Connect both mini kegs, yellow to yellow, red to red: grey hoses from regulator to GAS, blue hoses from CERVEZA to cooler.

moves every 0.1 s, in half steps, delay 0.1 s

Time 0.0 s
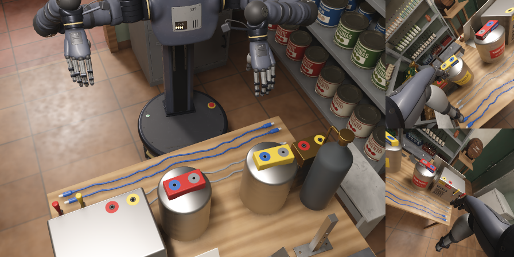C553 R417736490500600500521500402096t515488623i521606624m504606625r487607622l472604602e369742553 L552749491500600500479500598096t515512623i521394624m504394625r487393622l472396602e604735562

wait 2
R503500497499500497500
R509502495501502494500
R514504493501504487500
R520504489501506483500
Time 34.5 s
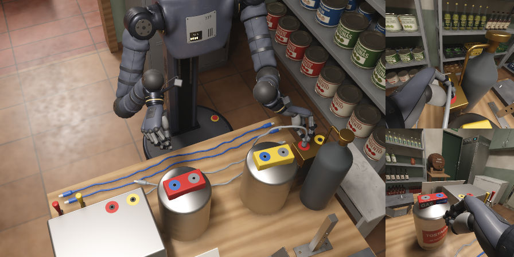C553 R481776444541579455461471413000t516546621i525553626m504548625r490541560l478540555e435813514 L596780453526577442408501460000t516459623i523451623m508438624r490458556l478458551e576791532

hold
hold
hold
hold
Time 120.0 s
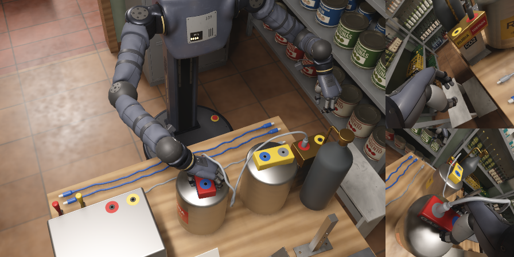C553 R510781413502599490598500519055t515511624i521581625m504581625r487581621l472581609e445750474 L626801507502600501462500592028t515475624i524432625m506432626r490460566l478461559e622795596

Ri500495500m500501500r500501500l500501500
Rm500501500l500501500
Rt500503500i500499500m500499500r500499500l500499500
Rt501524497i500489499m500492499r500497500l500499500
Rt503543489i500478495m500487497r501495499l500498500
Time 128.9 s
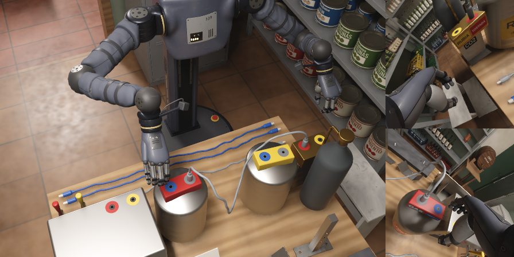C553 R476763413490599497529500404079t514500625i522595626m504593625r488587621l472591609e412742484 L626801507502600501462500592028t515475624i524432625m506432626r490460566l478461559e622796596

Ri501507499m502510500r502470451l505457455
Rm501506500l502481455
Rl500499475
Rr501500496l500501494
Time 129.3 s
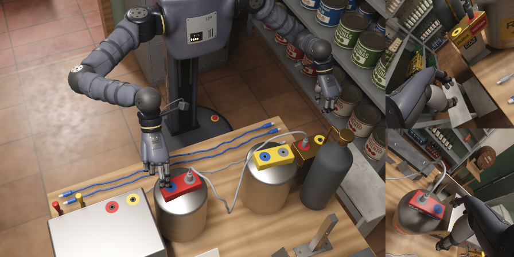C553 R476764413490599497529500404096t515488623i524606624m506606625r490540570l479537569e412742484 L626801507502600501462500592028t515475624i524432625m506432626r490460566l478461559e622796596

Rl501500498
Rr500500499l501500498
hold
hold
Rl500501499
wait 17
R479512504t500510502i500493501m500496500 L494506499
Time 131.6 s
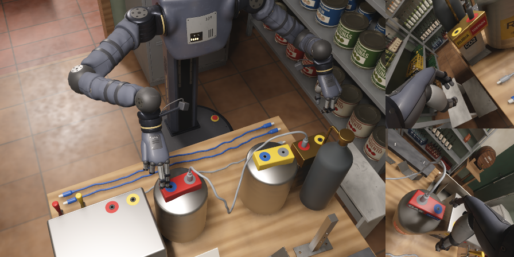C553 R476763413490599497529500404096t515488623i524606624m506606625r490540566l479539560e412742484 L626801507502600501462500592028t515475624i524432625m506432626r490460566l478461559e622796596

R455528508t500518502i500485501m500488500 L488512497
R430538519501498498500t500517501i500486501m500488500 L478518495
R414542529t500512500i500489500m500488500e425508554 L474522495500498500500
R409542536503498499500t500512500i500489500m500488500 L469528497502496501500
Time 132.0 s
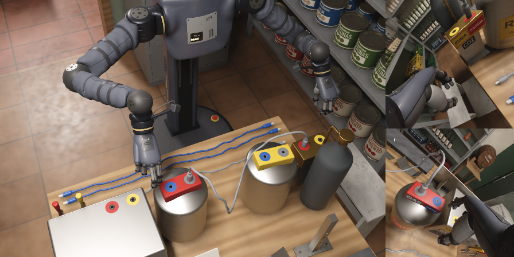C553 R468769415490599497530500405076t515503625i523592625m506596625r490540566l479539560e405744489 L623803506502600501462500592028t515475624i524432625m506432626r490460566l478461559e621797596

R410540539t500516500i500489500m500488500 L466532498
R410540539503498499500t500514500i500489500m500488500 L465532495499498502500
R410542539503498499500t500510500i500488500m500488500 L463532494499496502500
R409542536503498499500t500502500i500489500m500488500 L460530495
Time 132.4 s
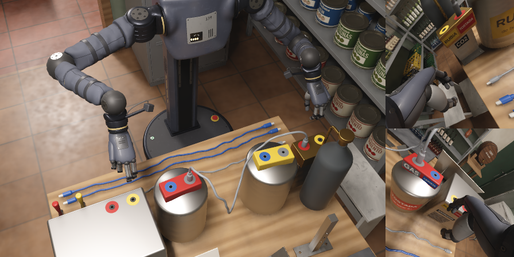C553 R448778424491600498531501405046t515520625i523579626m506582625r490540566l479539560e389745504 L616810505501600502460499592028t515475624i524432625m506432626r490460566l478461559e617801596

R407544531503498499500t500502500i500494500m500495500 L459530495
R408546524503498499500t500502500i500497500m500495500 L459528493
R409550516t500511497i500494498m500495498r500500499l500500499 L458526490
R411554508501498498500t500502500i500499500m500497500r501500500l500499500 L457524487
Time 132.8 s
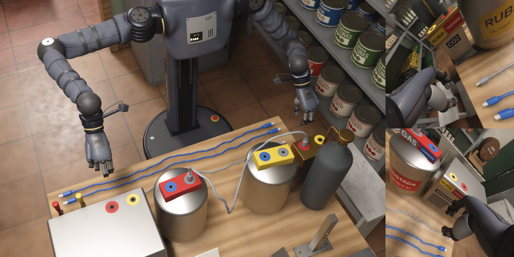C553 R428787431492600500533502405031t515524625i523569626m506571625r490540566l479539560e379743520 L607816504501600502459499591028t515475624i524432625m506432626r490460566l478461559e613805595

R412558500r500500501 L457522487
R415562490501498498500r500500501 L458522486
R418566483499498497500t500498500 L462524483501502498500
R425570473499498497500 L467524481
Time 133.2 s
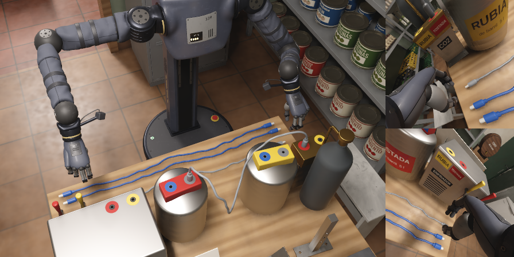C553 R409800431493600500534503406027t515526624i523568626m506568625r490540566l479539560e376741528 L598821501501600501459499591028t515475624i524432625m506432626r490460566l478461559e608809592

R432572465499498497500 L473524481498502499500
R441576456499498497500l500501500 L484522486
R450576451499498497500 L493516490
R466566454499496497500 L499512493
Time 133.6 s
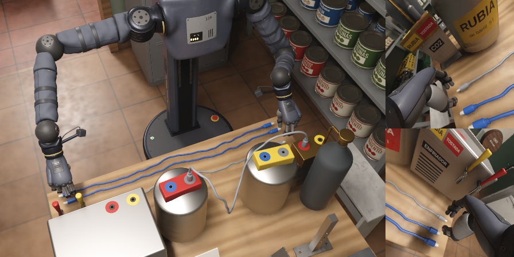C553 R394816424496600500535501406028t515525624i523568626m506568625r490540566l478539560e378744522 L592826498502600501460500592028t515475624i524432625m506432626r490460566l478461559e604812589

R482554461 L500510496
R494534475 L501506498
R499516488 L501504498
R499506497
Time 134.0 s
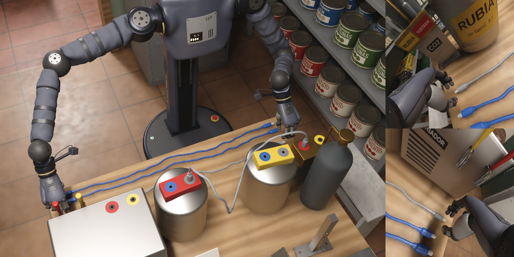C553 R389828416497600500537501407028t515525624i523568626m506568625r490540567l478539560e384751511 L592829496502600501460500592028t515475624i524432625m506432626r490460566l478461559e603812589

hold
hold
hold
R509510495 L498510490
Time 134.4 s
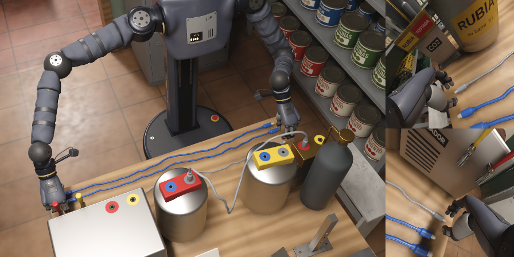C553 R389829415497600499537500407028t515525624i523568626m506568625r490540567l478539560e385752511 L592829496502600501460500592028t515475624i524432625m506432626r490460566l479461559e603812589

R516524490499500497500e513506480 L495524482
R518538489e517512477 L494536480500502500500
R516542490 L495544482
R511542496 L497542488
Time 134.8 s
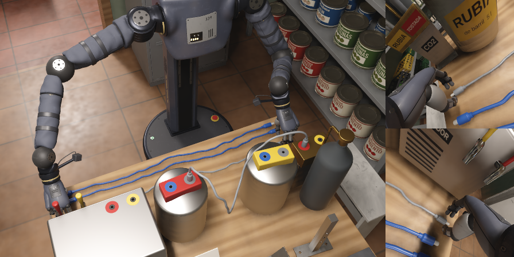C553 R392835413498600499537500407028t515525624i523568626m506568625r490540567l478539560e387753508 L591835493502600501461500592028t515475624i524432625m506432626r490460566l478461559e602813588

R505534498 L499534493
R503522499 L499522497
R503512499 L500514500
R500506500
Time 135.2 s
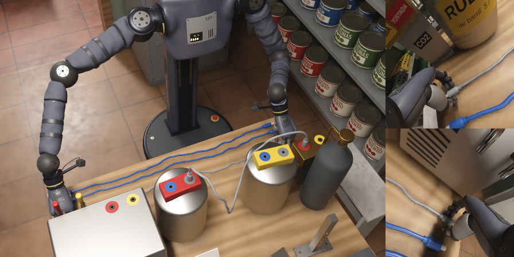C553 R393841413498600499537500407028t515525624i523568626m506568625r490540567l478539560e390757505 L590841491502600501461500592028t515475624i524432625m506432626r490460566l478461559e600815589

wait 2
Ri500501500
Rt500503500i500495500m500495500 Lt500496500i500505500m500505500
Rt500504500 Lt500495500m500506500
R500504500i500494500m500495500 Li500506500m500506500
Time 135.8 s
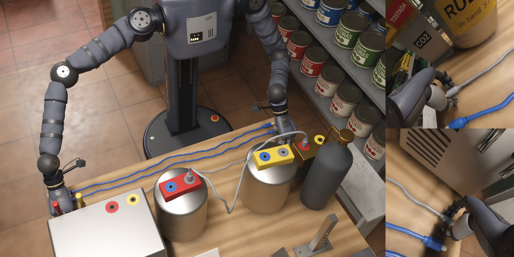C553 R393842413498600499537499407027t515526624i524568626m506567625r490540567l478539560e390758505 L590842491502600501461500592027t515474624i524432626m506433626r490460566l478461559e599815589

Rt500504501i500494500m500495500 Lt500496500i500506500m500506500
Ri500494500m500495500 Lt500497500i500506500m500506500
Rt500504500i500493499m500494500 Lt500501500i500507499m500501499
Rt500502499i500497499m500499499
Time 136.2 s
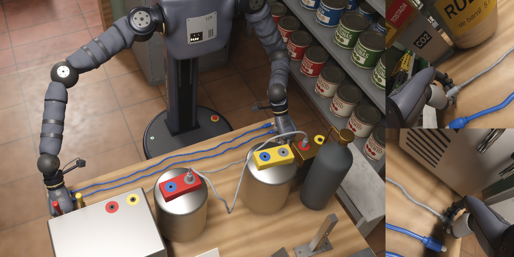C553 R393841412498600498537499407016t515530625i524561626m506561626r490540567l478539560e390758505 L591841491502600501461500592016t515470625i524439626m506440626r490460566l478461559e599815589

Rt501513496i499493498m500494497r500500498l501500499 Lt501488497i499505498m500506497r500500499
R499506502t502524491i498489495m499490494r500500497l501500497 Lt502476492i498509496m499512495r500500497l501500497
Rt503531487i497485494m499486493r500500497 L498500499t503468487i497513495m499515494
Ri497485494r500500497l501500497 Lr500500497
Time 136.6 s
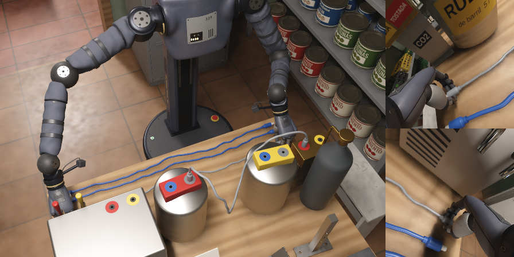C553 R393842412498600499537499407013t515532624i524559626m507560625r490540565l479539559e390758505 L590842492502600501461500592013t515470624i524442625m506442625r490460565l479461559e599815589

Rt503529488r500500497 Lr500500497l500500498
Rr500500497l500500498 Lt503471488m499514493l500500498
Rr500500497l500500498 Lr500500497l500499498
hold
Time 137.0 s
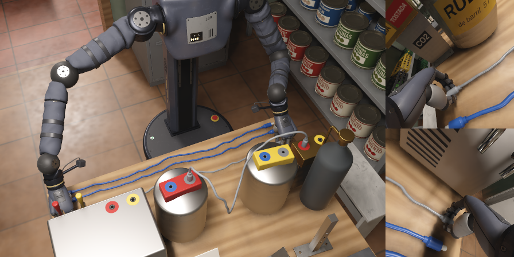C553 R393842413498600499537499407012t515533624i524559625m507559625r490540561l479540555e390758505 L590842491502600501461500592012t515468624i524441625m506441625r491460561l479461555e599815589

R499500502r500501497l500501498 L499496502r500499497l500499498
R498480510 L499476508498496499500
R500454520501500498500 L498454514496492500500
R516430533501500494500i497485494r499501498l500501498 L502436521489486504500m500515492r499499499l500499498
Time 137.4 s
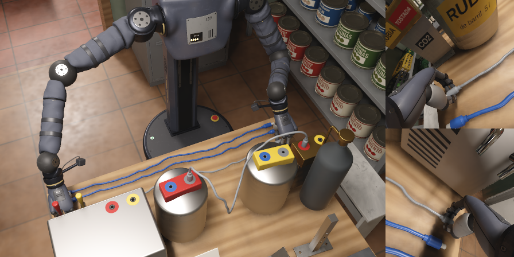C553 R393839414498600499537500407012t515533624i524559625m507559625r490541558l479540553e389756506 L590838492502600500459501591012t515468624i524441625m506442625r491459558l479459553e600815589

R539420546501502492500 L506428525482478505500
R557426550502502490500 L507434523480474504500
R567436550503502488500t504529488r500502499 L508446517480472504500r500499499
R575444547503502488500 L510454511480472504500
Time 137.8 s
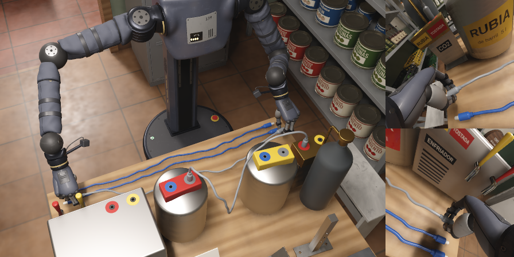C553 R402823423504600500536498407012t515533624i524559625m507559625r490542556l478541551e381747517 L591824497500599487444510582012t516469624i524442625m509442625r490458557l478458551e599815592

R578446546502502490500 L510458511480474506500
R582448546502504490500 L508460510480474506500
R585452545502504490500 L509462509480472506500
R586456543502504490500 L510464507480474504500e483506499
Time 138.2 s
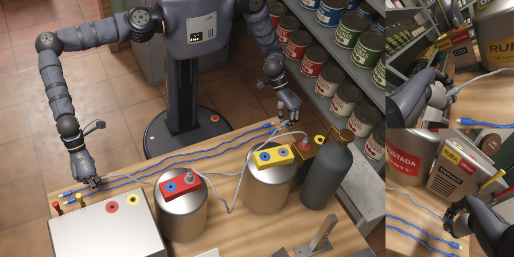C553 R420812433511599501533497406012t515533624i524559625m507559625r490543556l478541551e376743526 L593814498500596472428519567012t516469624i524442625m509442625r490458556l478458551e594818593

R587458541501504487500 L509464504480474504500
R589460540500504489500 L510466502480474506500
R589460540500506489500 L510466502478474505500
R592462539500506489500 L510466502478476505500
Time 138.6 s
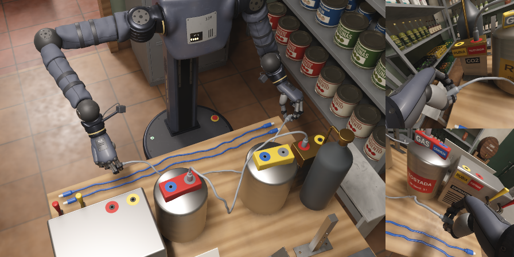C553 R439802442518598500530495405012t515533624i524559625m507559625r490543556l478541551e375741529 L596807499502591458416524548012t516469624i524442625m509442625r490458556l478458551e590820592

R591462537500506489500 L511466500478476505500
R591464537498506490500 L510468498478476505500
R594464536498506490500 L511468496476476505500
R594464536498508490500 L509468495476476505500t504471488i497512495m496516492r500499499
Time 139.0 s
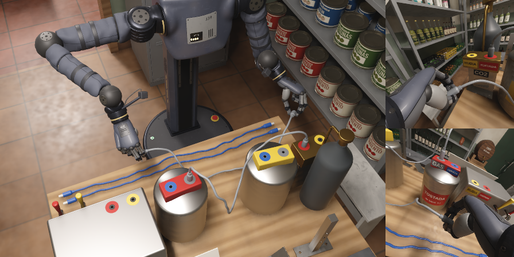C553 R459794450525597498525491404012t515533624i524559625m507559625r490543556l478541551e377742525 L598799498508583444408527527012t516469624i524442625m509442625r490458556l478458551e584822590

R594466534498508490500 L510468493475476506500e480504480
R595466532498508490500 L510466492475478506500e498498479
R595466532498508490500e545512428 L509468489476478505500i498514495m501513493e510494478
R595466532498508490500e555508422 L509468489474478504500e503496475
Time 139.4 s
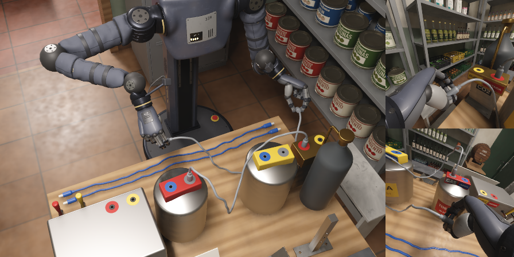C553 R480787457531595494519488402012t515533624i524559625m507559625r490543556l478541551e382746514 L600791496515572432403526506012t516469624i523441625m503443624r490457556l478458551e580822586

R596468530496508489500e568510417 L510468487473478506500e503494473
R597470528496510489500e582512414 L510466483473478506500e509490469
R598468526496510489500 L509466480473480506500e501492468
R599468525495510491500 L510468478472480505500t502471488e487496466
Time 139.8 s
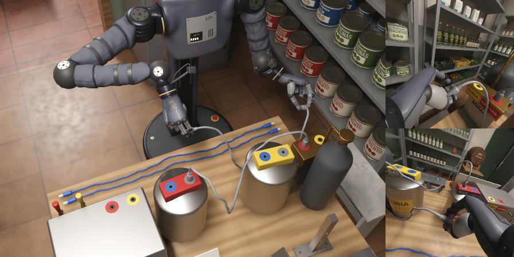C553 R498780462537592490512484402012t515533624i524559625m507559625r490543556l478541551e397748496 L602785493524560423403522487012t516469624i524441626m505443625r490457556l478458551e582821580

R599470525495512491500 L511468476472480503500e482496466
R599470523494512489500 L510472472472482503500e496490465
R599470518494512489500 L510474467472482505500e510484463
R601472515493514490500 L513478466472480505500e502486461
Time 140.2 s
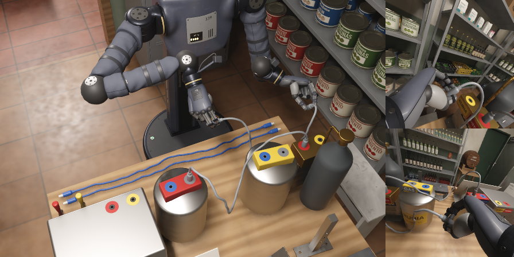C553 R523773467543588482501479402012t515533624i524559625m507559625r490543556l478541551e422749479 L605777486535542416406513467012t516469624i524441626m505442625r490457556l478458551e580819572

R599474509492514488500 L512482468474480504500
R585478501492514488500 L510490474479484504500
R565482492492512488500 L507494479483488503500
R538490489495508491500 L504498486490492502500
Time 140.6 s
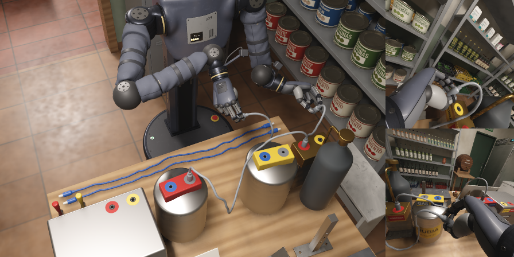C553 R543767467547584472488474404012t515533624i524559625m507559625r490543556l478541551e448748473 L608773480545529415411503454012t516469624i524441626m505442625r490457556l478458551e578817564

R518496490498504495500 L502498495495496502500t501471488i498513495
L501500498497498501500
R500500500499500497500 L500500500
hold
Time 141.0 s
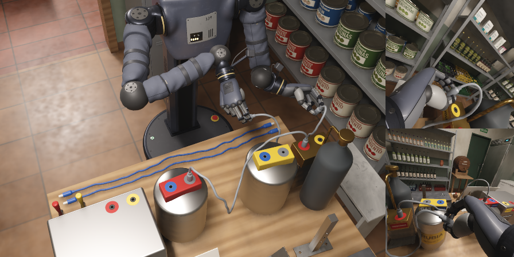C553 R547766466549582469485473405012t515533624i524559625m507559625r490543556l478541551e454749473 L609773478547526416413500451012t514468624i524441625m505442625r490457556l478458551e576816563

hold
L503508479493500497500e522494501
L507516459484500491500m500515492e541488501
L513522442478500486500e551480494
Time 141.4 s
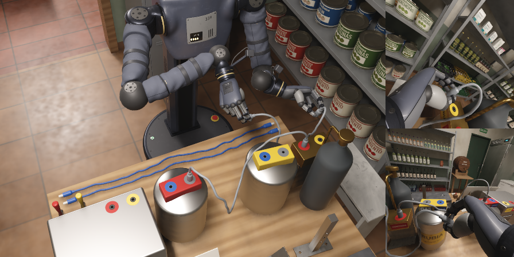C553 R546766466549581469484473405012t515533624i524559625m507559625r490543556l478541551e454749473 L609774475548522415413500451012t514468624i524442625m505441625r490457556l478458551e578816563

L514524434476500485500e539480487
L513528442478500486500e518488489
L508532458481502489500
L503526479488502492500
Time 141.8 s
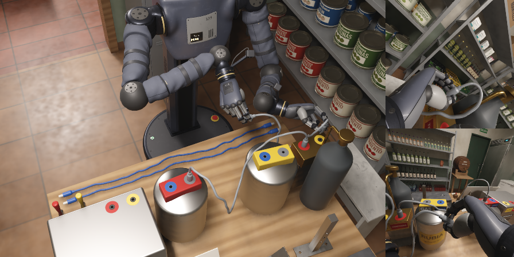C553 R547767466549581469485473405012t515533624i524559625m507559625r490543556l478541551e454749473 L612779463550502413413501450012t514468624i524442625m504442625r490457556l478458551e586812560

L501516494495500498500
hold
hold
hold
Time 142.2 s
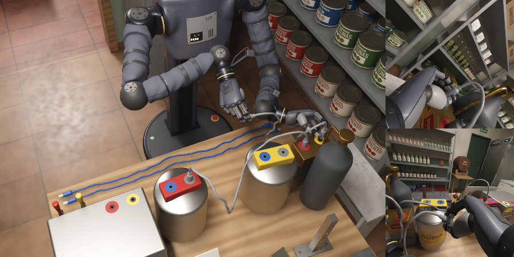C553 R547766466549581469485473405012t515533624i524559625m507559625r490543556l478541551e454749473 L612781461549497413413501451012t514468624i524442625m504442625r490457556l478458551e585812561

hold
hold
L502502501
L499508502
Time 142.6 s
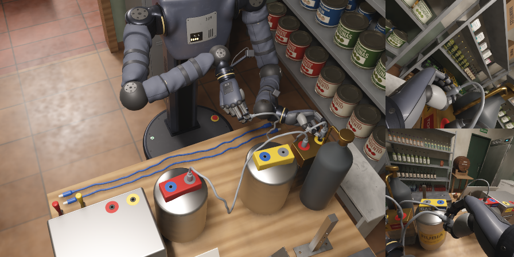C553 R547766466549581469485473405012t515533624i524559625m507559625r490543556l478541551e454749473 L612782461549498413413501451012t514468624i524442625m504442625r490457556l478458551e585813561

L499510502
L500510500
L500508500
L502508501
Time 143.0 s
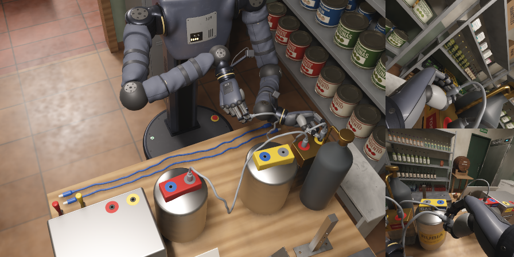C553 R546766466549581469485473405012t515533624i524559625m507559625r490543556l478541551e454749473 L612784461549498413413501451012t514468624i524442625m504442625r490457556l478458551e585813561

L501508503t504472488i497514494m501516492
L499508502
L498508499
L497510497
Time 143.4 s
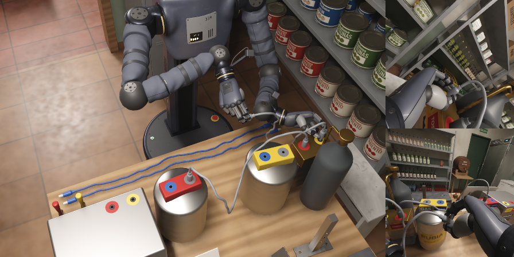C553 R546766466549581469485473405012t515533624i524559625m507559625r490543556l478541551e454749473 L612784461549497413413501451012t515469624i524442625m504442625r490457556l478458551e585813562

L498510495
L501510494
L502510496
L501510498
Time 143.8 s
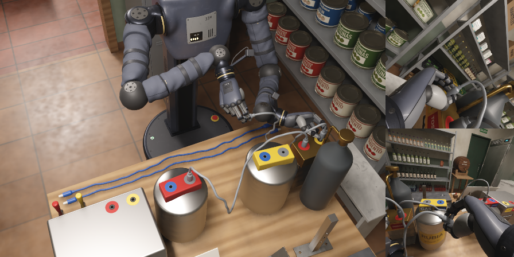C553 R546766466549581469485473405012t515533624i524559625m507559625r490543556l478541551e454749473 L612785461549497413413501451012t516468624i524441625m505442625r490457556l478458551e585813561

L500510500
hold
Rt505529488 Lt501472489
hold
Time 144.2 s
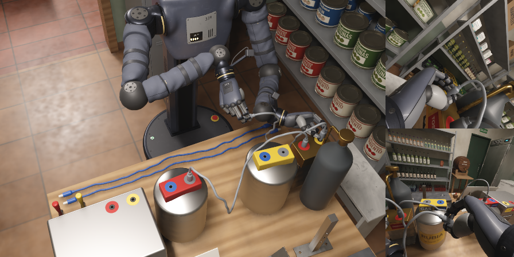C553 R546766466549581469485473405012t515533624i524559625m507559625r490543556l478541551e454749473 L612785461549497413413500451012t516468624i524441625m505442625r490457556l478458551e585813562

hold
L499510497
L500512496504500500500
L498512495507500499500
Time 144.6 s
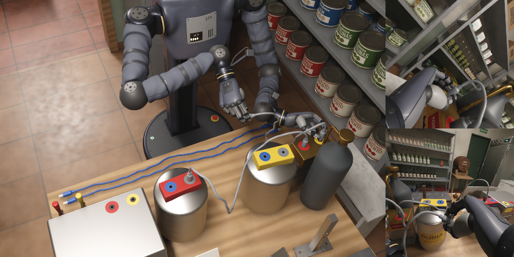C553 R546766466549581469485473405012t515533624i524559625m507559625r490543556l478541551e454749473 L612785461549497413413501451012t516468624i524441625m505442625r490457556l478458551e585813562

hold
L499508497
L499510497
L499512497
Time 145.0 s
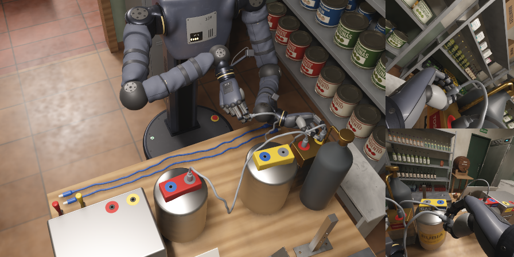C553 R546766466549581469485473405012t515533624i524559625m507559625r490543556l478541551e454749473 L612786461549498413413503451012t515468624i524441625m505442625r490457556l478458551e585813562

L499512497t500472489
L499512497
hold
hold
L500504500t500484495i498508497m501509496
